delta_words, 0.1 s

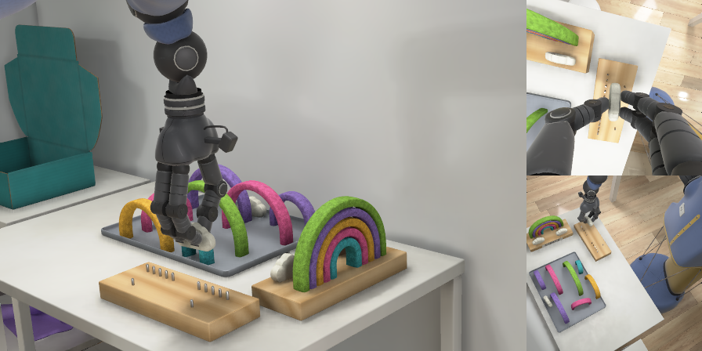R -129 438 1264, 0 100 1, -59 1 -81, 15, tips 0 -19 176, 15 19 178, -15 19 178. Camera 1389, -2 27 96, 100 6 0

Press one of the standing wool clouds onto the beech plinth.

R left 9 down 35 near 23 tipnear 1 cw 6 close 15t500503499i500497499m500497499
